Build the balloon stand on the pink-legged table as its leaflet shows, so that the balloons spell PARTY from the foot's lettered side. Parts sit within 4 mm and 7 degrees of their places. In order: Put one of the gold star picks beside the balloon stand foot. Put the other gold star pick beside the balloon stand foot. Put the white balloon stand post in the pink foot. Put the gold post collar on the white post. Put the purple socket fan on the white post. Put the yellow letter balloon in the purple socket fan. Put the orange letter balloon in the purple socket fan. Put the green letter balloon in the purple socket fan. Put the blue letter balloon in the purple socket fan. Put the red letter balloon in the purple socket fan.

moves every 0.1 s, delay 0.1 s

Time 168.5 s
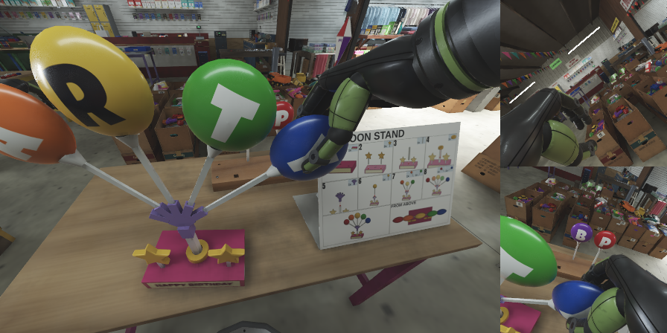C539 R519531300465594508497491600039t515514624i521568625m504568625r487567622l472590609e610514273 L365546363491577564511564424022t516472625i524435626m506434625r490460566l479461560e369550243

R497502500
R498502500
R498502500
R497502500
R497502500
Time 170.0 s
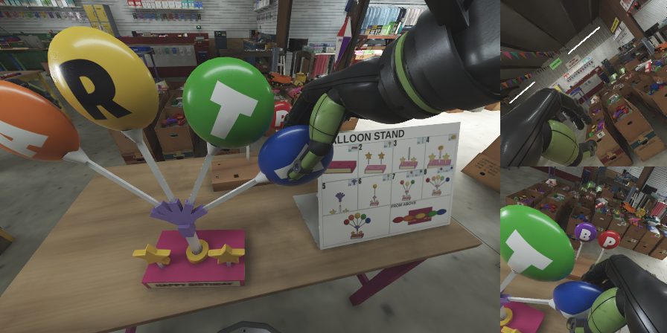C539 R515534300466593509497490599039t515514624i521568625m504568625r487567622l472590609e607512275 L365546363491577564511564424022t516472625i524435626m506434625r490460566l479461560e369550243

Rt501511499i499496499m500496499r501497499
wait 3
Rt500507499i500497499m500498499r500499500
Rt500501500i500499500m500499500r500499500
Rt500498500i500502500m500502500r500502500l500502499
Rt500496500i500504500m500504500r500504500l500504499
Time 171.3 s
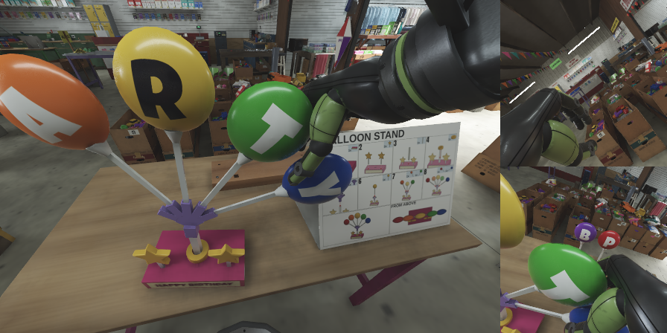C539 R515534300466593509497490599060t515507624i521581625m503582626r488581622l472595607e607512275 L365546363491577564511564424022t516472625i524435626m506434625r490460566l479461560e369550243

R504491500500499500500l500492502
R507484500t500498500i500504500m501504500r500504500l500498501
R510475499t500497500
R514468503500500501500
R519465513500500503500
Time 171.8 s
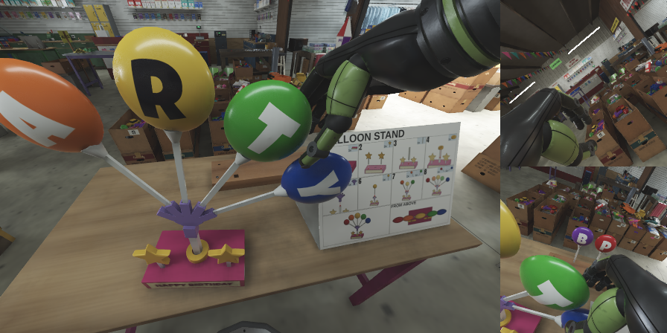C539 R519524301465593508497490599062t515508624i521585625m504586626r488586622l472589609e608512272 L365546363491577564511564424022t516472625i524435626m506434625r490460566l479461560e369550243

R523470525500499504500
R522482538501498505500
R519494546501498506500e507517507
R515502549501499505500e505517509
R513506549501499505500e502516511
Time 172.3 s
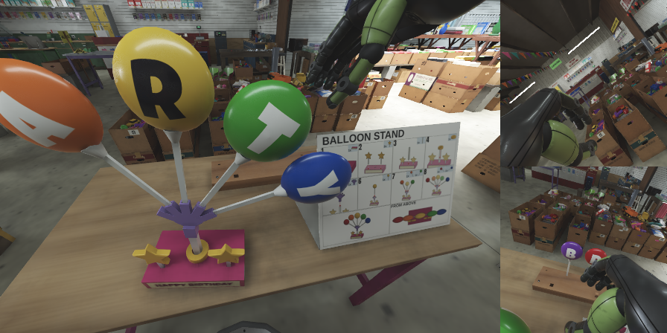C539 R528515318457590508495489599063t515508624i521586625m504586626r488586622l472589609e612517274 L365546363491577564511564424022t516472625i524435626m506434625r490460566l479461560e369550242

R511510550501499505500e500516513
R509512549501499504500
R507514548501499504500
R507516548501499504500
R506517546501499504500
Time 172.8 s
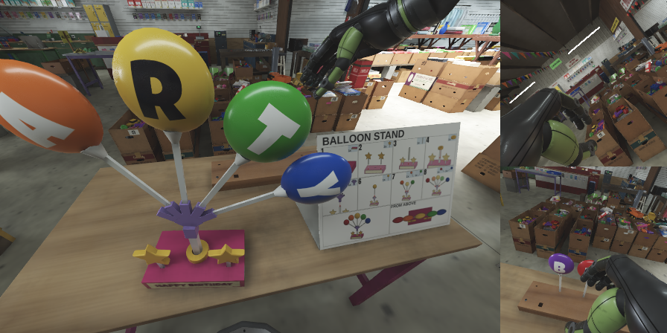C539 R532521346450586507493488599063t515508624i521586625m504586626r488586622l472589609e611526281 L365546363491577564511564424022t516472625i524435626m506434625r490460566l479461560e369550242

R504518546500500504500
R503519546500500503500e486511517
R502520545501500503500e485509516
R502521545501499503500
R501521545501499504500
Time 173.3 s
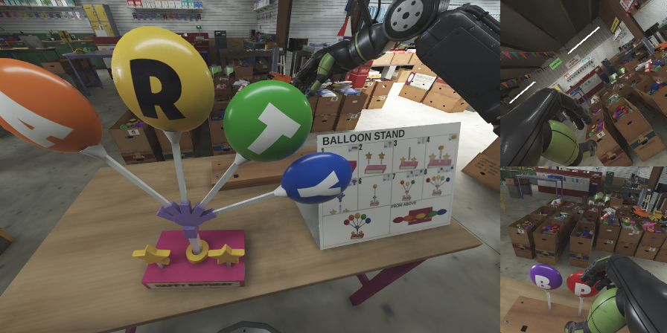C539 R533532371445583506492488599063t515508624i521586625m504586626r488586622l472589609e604533291 L365546363491577564511564424022t516472625i524435626m506434625r490460566l479461560e369550242

R500522545501500504500
R500521541501500503500
R499519535501500502500
R498516528501500502500
R497511519
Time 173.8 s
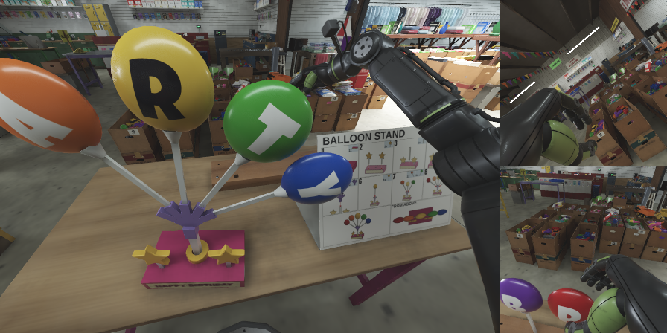C539 R533543394441580505491487599063t515508624i521586625m504586626r488586622l472589609e589540301 L365546363491577564511564424022t516472625i524435626m506434625r490460566l479461560e369550242

R498507510501500501500
R500502504
hold
hold
hold
hold
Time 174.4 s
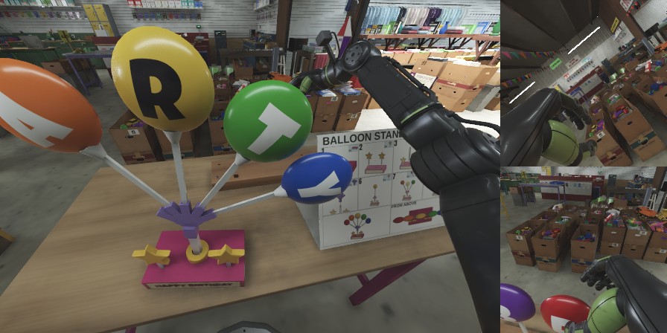C539 R532546398440579506491486599063t515508624i521586625m504586626r488586622l472589609e583542304 L365546363491577564511564424022t516472625i524435626m506434625r490460566l479461560e369550242

hold
R501498498
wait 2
R499503497501500501500
R497508495
R493515494501501501500
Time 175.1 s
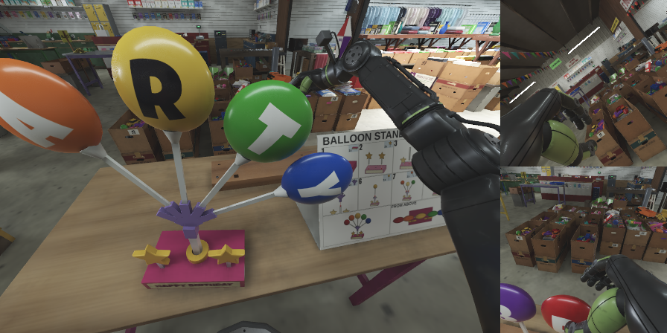C539 R531547398439579507491485599063t515508624i521586625m504586626r488586622l472589609e584542304 L365546363491577564511564424022t516472625i524435626m506434625r490460566l479461560e369550242

R488519494502501501500e511511498
R488517494501500501500e507508499
R492511496t500505500i500495500m500495500r500495500l500497500
R496506497
R498503498t500505500i500495500m500495500l500497500
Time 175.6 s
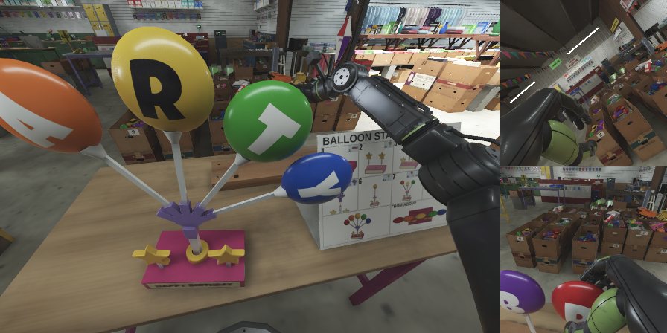C539 R526556396438578508492484598059t515510624i521583625m504584626r488584622l472587610e589548303 L365546363491577564511564424022t516472625i524435626m506434625r490460566l479461560e369550242

R499501499t500504500i500495500m500495500r500495500l500496500
Rt500504500i500495500m500495500r500495500l500496500
Rt500504500i500495500m500494500r500495500l500496500
Rt500504500i500495500m500494500r500495500l500496500
Rt500504500i500495500m500494500r500495500l500496500
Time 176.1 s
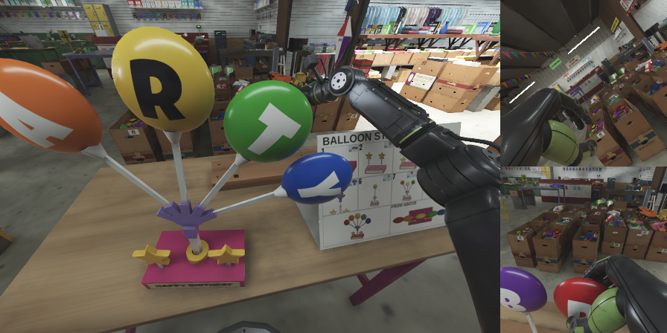C539 R525557396438578508492484598046t515515624i521577625m504577626r488577622l472582609e589548303 L365546363491577564511564424022t516472625i524435626m506434625r490460566l479461560e369550242

Rt500504500i500495500m500494500r500494500l500496500
Rt500501500i501500500m500499500r500494500l500493500
Rt500507499i500498499m500500499l500492500
Rt500512498i500496499m500499499r500498499
Rt500515498i500494499m500497499r500498499
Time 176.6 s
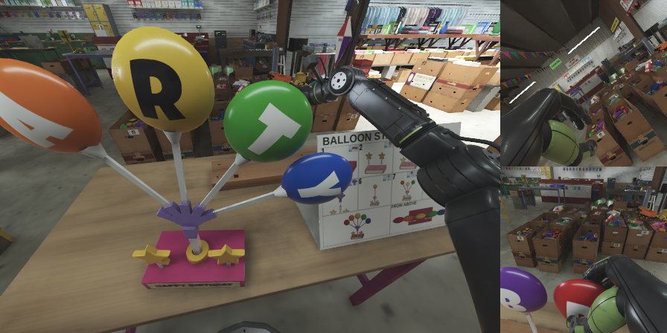C539 R525557396438578508492484598042t515516625i521573625m504572626r488571622l472573610e589548303 L365546363491577564511564424022t516472625i524435626m506434625r490460566l479461560e369550242

R501497499t500513498i500495499
R501492499i500494499m500496499r500498499l500499500
R501484499t500511498i500495499
R502473499m500497499r500499500
R502465498500500499500t500510498
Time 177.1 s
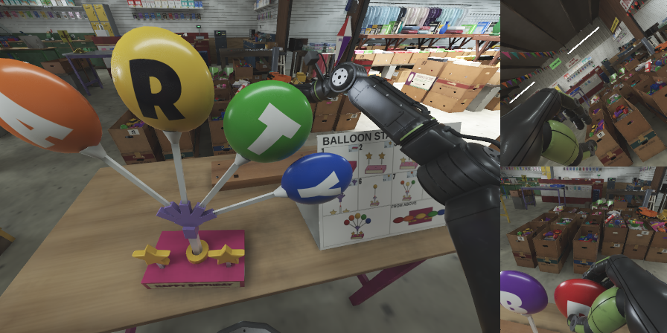C539 R525552396438578508492484598040t515518624i521573625m504572625r487572621l472570610e587545303 L365546363491577564511564424022t516472625i524435626m506434625r490460566l479461560e369550242

R503457493501501493500
R503454487502502487500t500510499
R503451481502502485500i500496500e490459490
R502452477502502485500
R499453473502502485500
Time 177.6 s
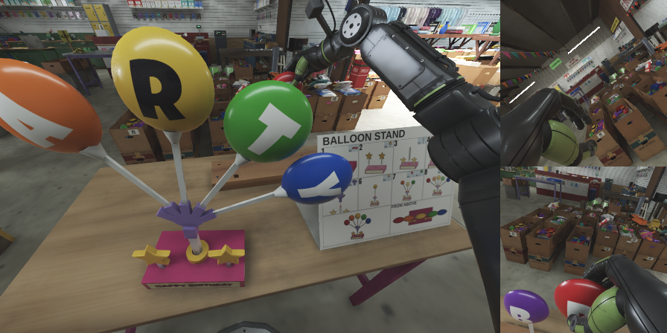C539 R527532391451587511492483598040t515517624i521573625m504572625r487572622l472570610e583530301 L365546363491577564511564424022t516472625i524435626m506434625r490460566l479461560e369550242

R494457471502502483500
R489464469502503482500
R486472469502503483500
R486482472501502485500
R486491477501501487500
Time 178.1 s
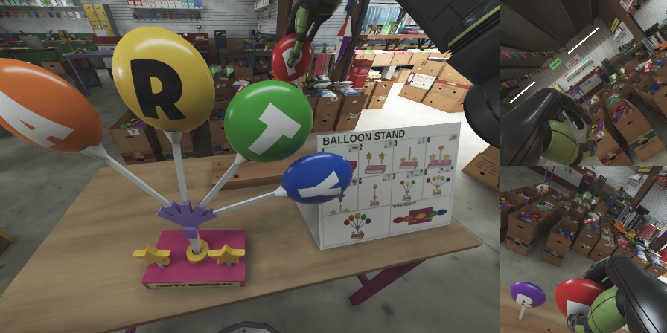C539 R523511375481597517491481598040t515518625i521573626m504572625r487572622l472570610e576512294 L365546363491577564511564424022t516472625i524435626m506434625r490460566l479461560e369550242

R489497483501501490500e490487493
R492499488501501493500
hold
R500500498
hold
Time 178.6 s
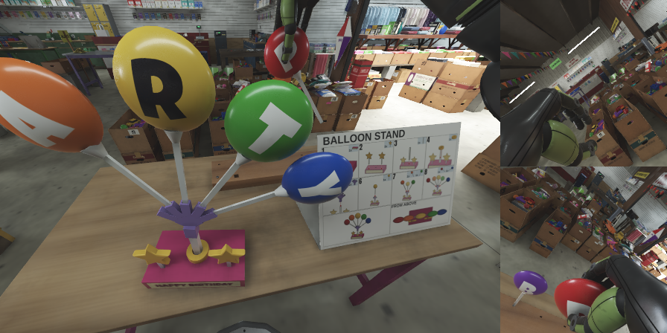C539 R519509368497598519490481598040t515518625i521573626m504572625r487572622l472570610e572507291 L366546363491577564511564424022t516472625i524435626m506434625r490460566l479461560e369550242

R501499499
Rt499509498
B498504500
B493510500
B488518500
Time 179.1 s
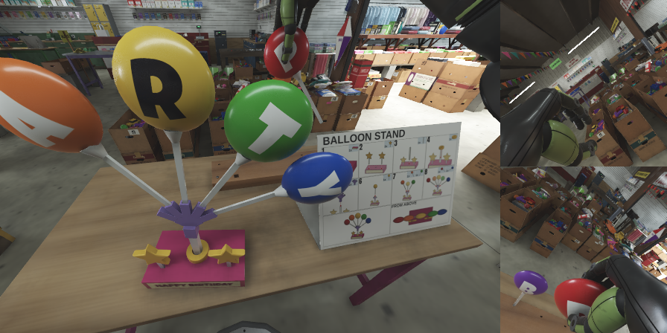C539 R518509368497598519490481598040t515517624i521573626m504572625r487572622l472570610e571507291 L365545363491577564511564424022t516472625i524435626m506434625r490460566l479461560e368550242

B484526500
B479533499
B475539499
B472544499
B469548499
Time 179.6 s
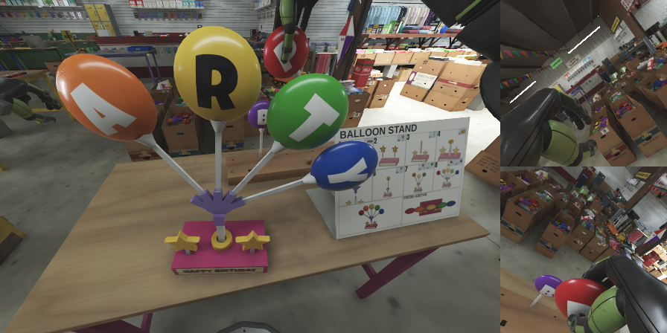C539 R518509367497598519490481598040t515517624i521573626m504572625r487572622l472570610e571507291 L365546363491577564511564424022t516472625i524435626m506434625r490460566l479461560e369549242

B467552499
B465555499
B463558499
B462558499
B463558499
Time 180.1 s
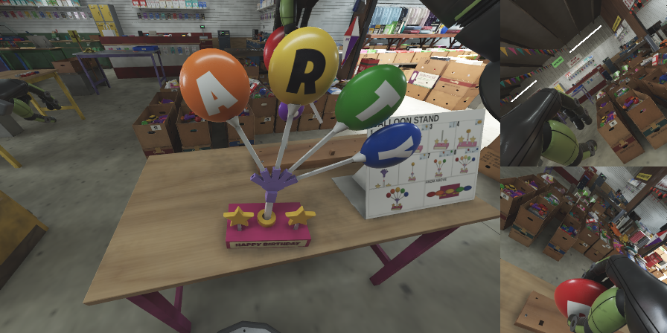C539 R518509368497598519490481598040t515517624i521573626m504572625r487572622l472570610e568507289 L365546363491577564512564424022t516472625i524435626m506434625r490460566l479461560e366550240

B463558499
B464556499
B467552500
B469549500
B471545499
